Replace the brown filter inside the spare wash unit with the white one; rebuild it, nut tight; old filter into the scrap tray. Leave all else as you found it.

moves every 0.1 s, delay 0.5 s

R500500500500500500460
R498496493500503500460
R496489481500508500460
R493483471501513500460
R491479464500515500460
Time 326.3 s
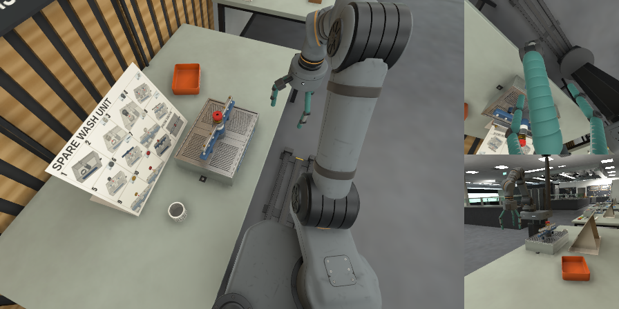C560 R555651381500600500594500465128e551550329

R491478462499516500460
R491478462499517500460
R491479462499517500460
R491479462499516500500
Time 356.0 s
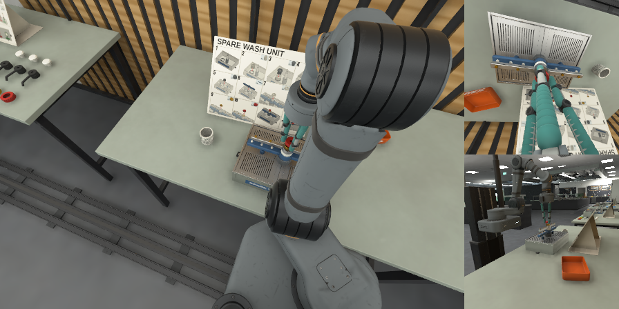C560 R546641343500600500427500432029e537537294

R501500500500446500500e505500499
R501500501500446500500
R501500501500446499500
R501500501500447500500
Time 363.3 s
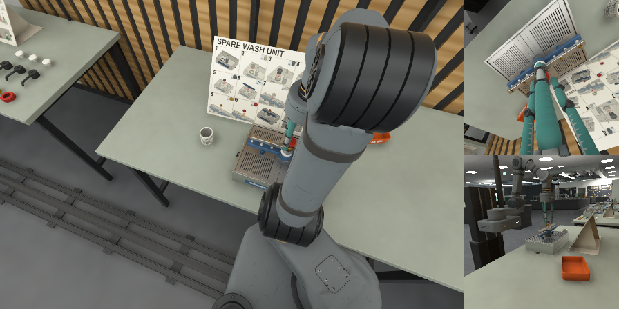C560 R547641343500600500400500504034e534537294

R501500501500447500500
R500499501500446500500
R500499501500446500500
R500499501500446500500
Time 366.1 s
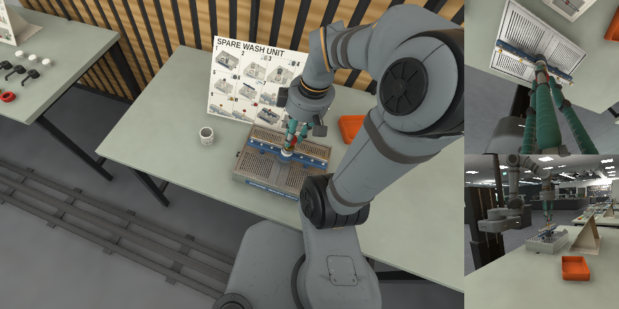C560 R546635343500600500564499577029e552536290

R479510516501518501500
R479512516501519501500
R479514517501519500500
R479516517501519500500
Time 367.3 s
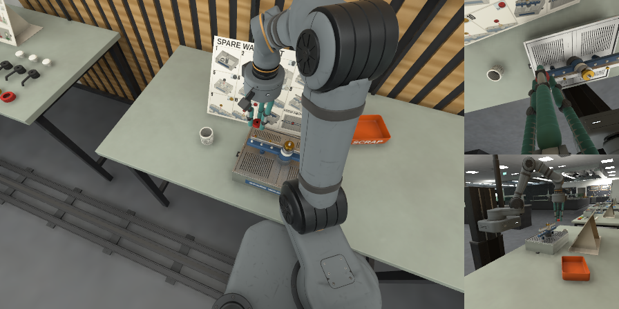C560 R519646365500600499600500503029e533543315

R479531517502518501500
R480536517501518500500
R480540516501518500500
R484541512501514501500
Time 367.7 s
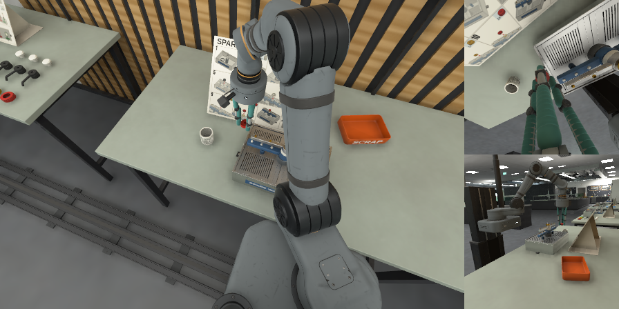C560 R510657372501600498597499474029e525550325

R490538508502509501500
R496527505
R499516502
R500507500500500500500
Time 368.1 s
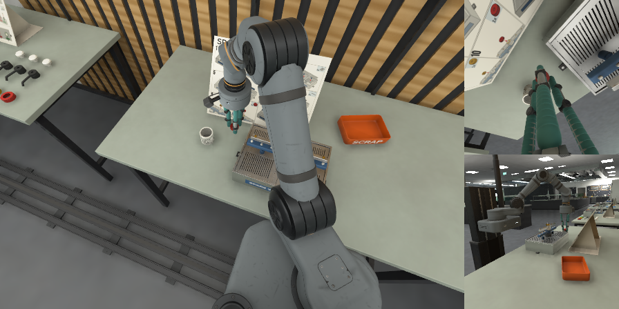C560 R502671378501600499588499452029e517561335

hold
R500501500500500500500
hold
R500501500500500500517
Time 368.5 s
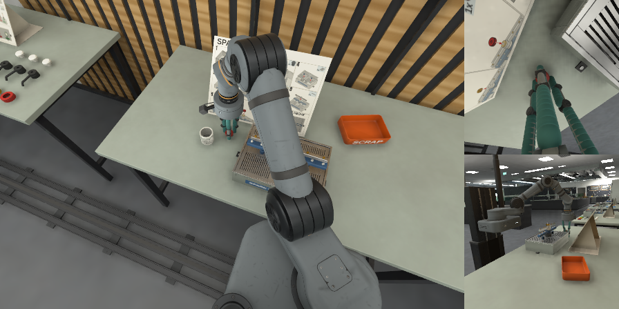C560 R499684380500600500583500445029e514569340

hold
R500500500
hold
hold
hold
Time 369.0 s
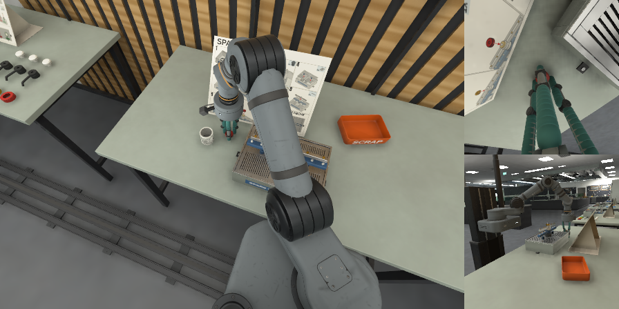C560 R499684380500600500583500444029e513570340

R501497500
R501485499
R502471499
R505459496500501500500
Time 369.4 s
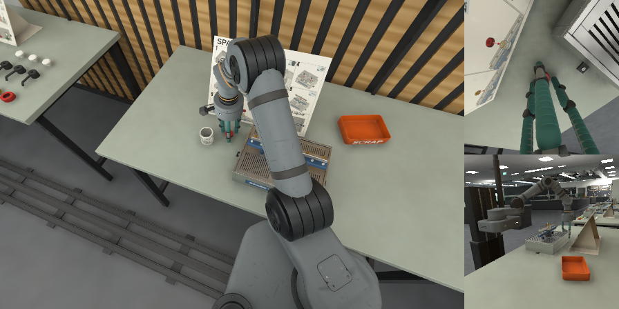C560 R499684380500600500583500444046e513570340

R509454492500502500500
R515454488499503500500
R520456484499503500500
R524459481499504500500
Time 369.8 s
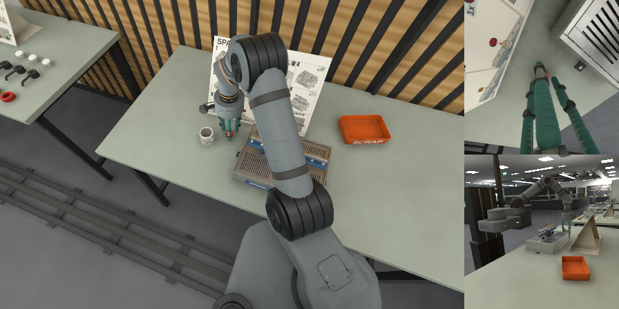C560 R500678380500600500583500444046e515565337

R527462479499505499500
R529465477499505499500
R531467475499506500500
R533471474498506500500e517484468
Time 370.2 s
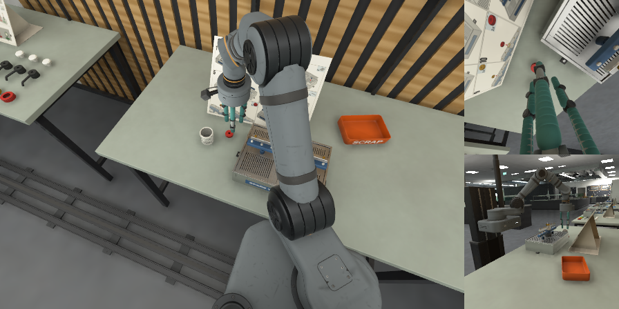C560 R505658375499600501581501441046e521552327

R535474473498506499500
R536479471498507499500
R538483470499507499500
R540491470499507499500
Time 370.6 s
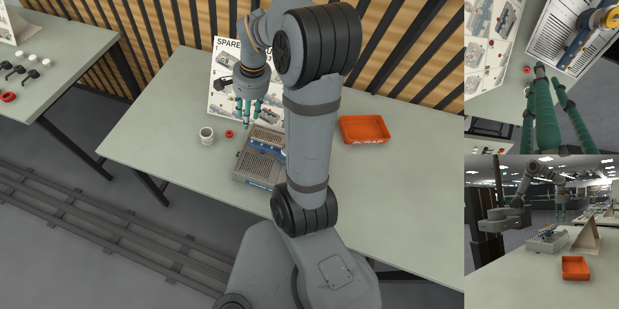C560 R518642366499600501576502435046e531542313

R538501470498507499500
R529517477498506500500
R519530486
R509532493499502499500
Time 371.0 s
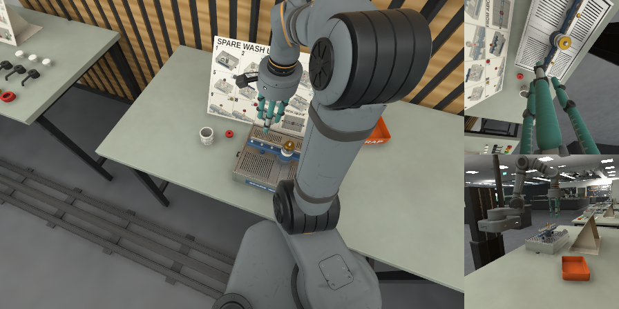C560 R535632352499600502569502427046e538537297

R503525498
R500513499
hold
hold
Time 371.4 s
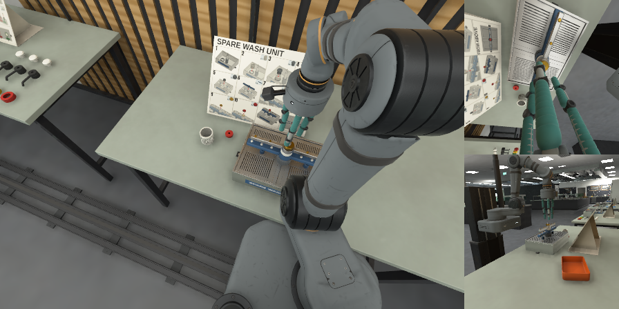C560 R546638344499600500564501423046e543536292

hold
R500500500500500500460
R500500500500500500460
R500500500500500500460
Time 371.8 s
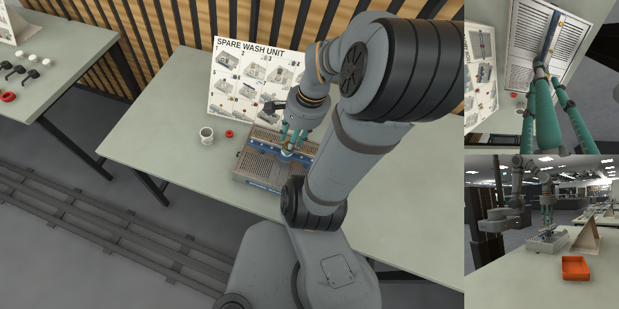C560 R547645343500600500563500422046e543536295

R500500500500500500460
R500500500500500500466
hold
hold
hold
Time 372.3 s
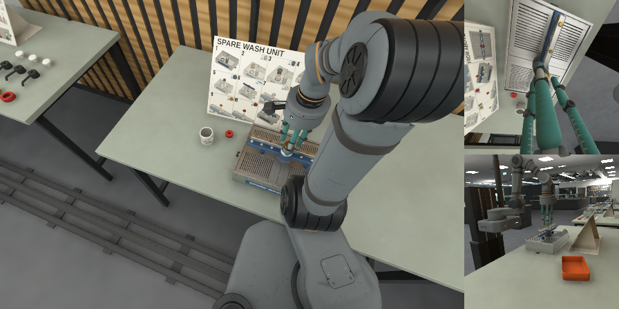C560 R547645343500600500563500422034e543536295

R500498501
R500487501
R501475500
R506468500
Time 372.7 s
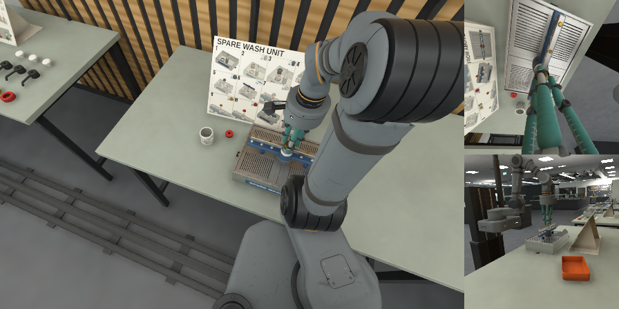C560 R547645343500600500563500422027e543536295

R514469501
R531481503
R545497504
R552509505
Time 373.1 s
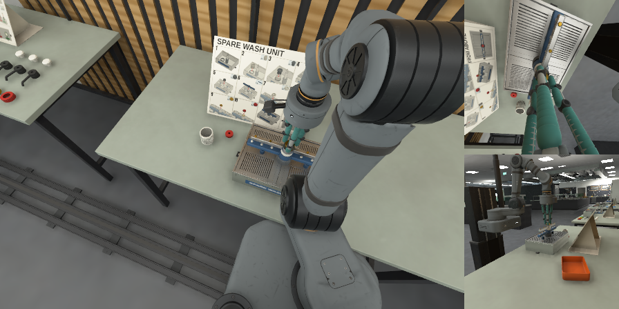C560 R547641343500600500563500422027e543536292

R552516505
R550520504
R548522504
R548524504
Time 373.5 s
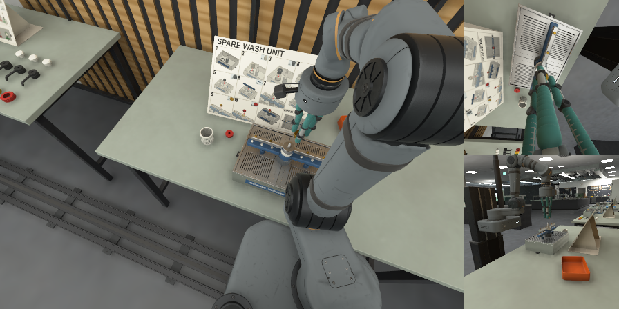C560 R556631344500600500563500422027e548536290

R547526504
R546527504
R545528504
R544529504
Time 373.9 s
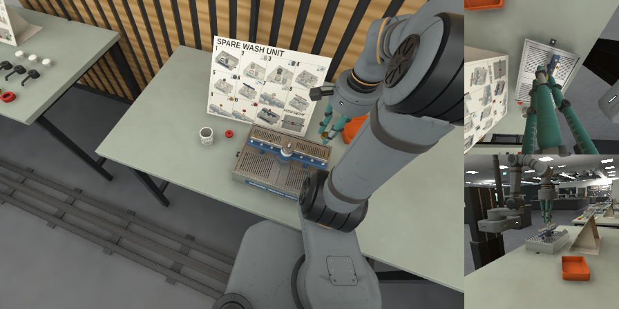C560 R580640346499600499563500422027e560537299

R544530504
R543531504
R542533504
R540535504
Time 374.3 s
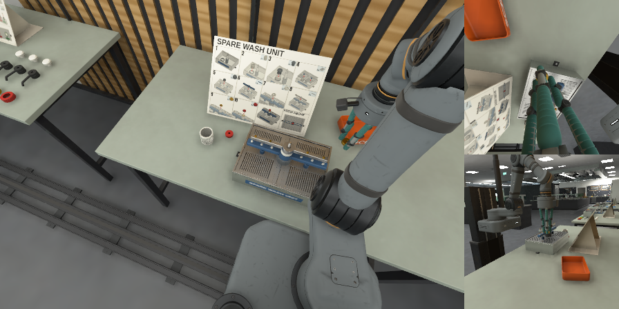C560 R600652348499600499563500422027e575541309

R536537504
R528537503
R519533503
R510524502
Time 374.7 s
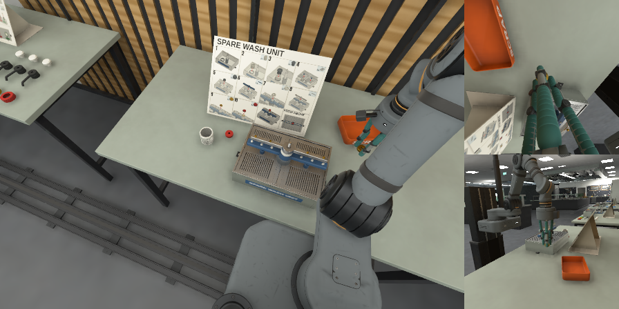C560 R617664349499600499563500422027e592550318

R503514501
R500506500
R499502500
hold
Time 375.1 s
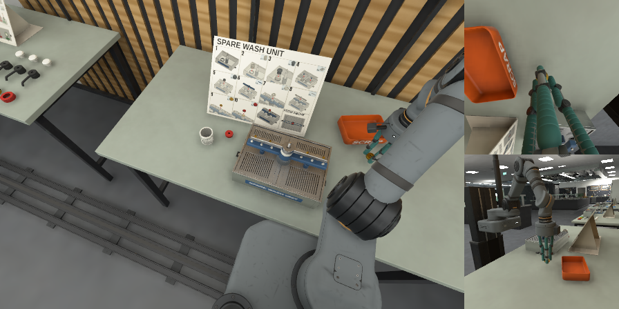C560 R631682350499600500563500422027e606562324

hold
R499502500500499500527
hold
R499501500
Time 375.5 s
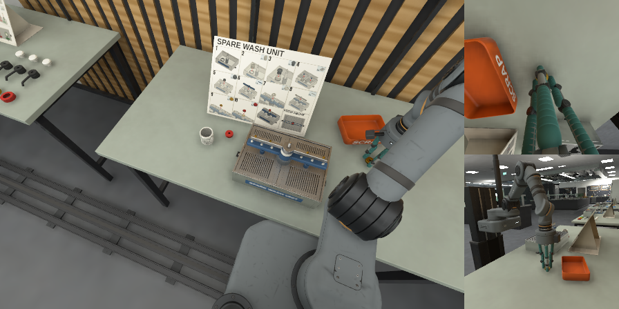C560 R633685351500600500563500422027e608564325

hold
hold
hold
hold
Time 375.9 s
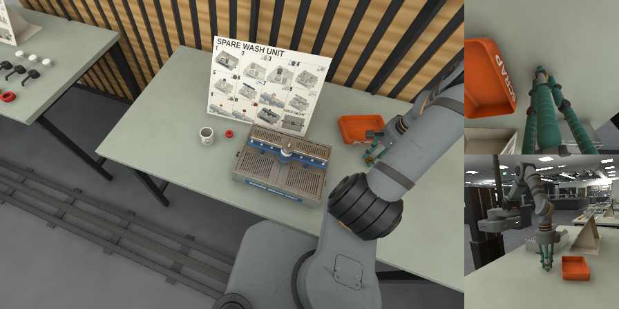C560 R633685351500600500563500423032e607564325

hold
R499492500
R497477500
R490465500
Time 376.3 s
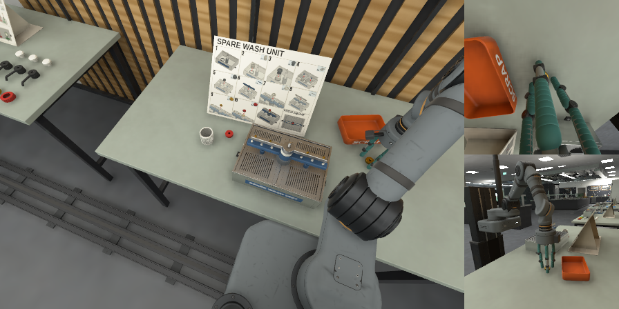C560 R632685351500600500563500423053e607564325

R480459498
R470460497499500500500
R463462497
R458466497
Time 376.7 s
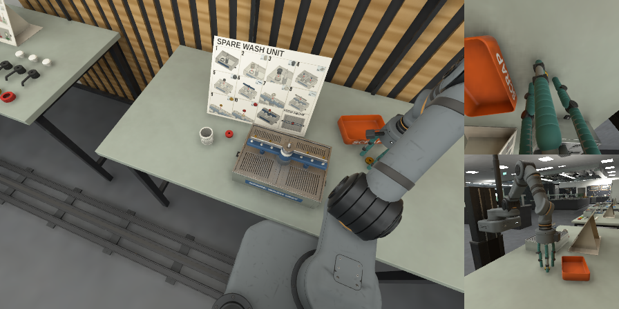C560 R631679350500600500563500423054e605561323

R456469497
R455472497
R453474496
R453476496
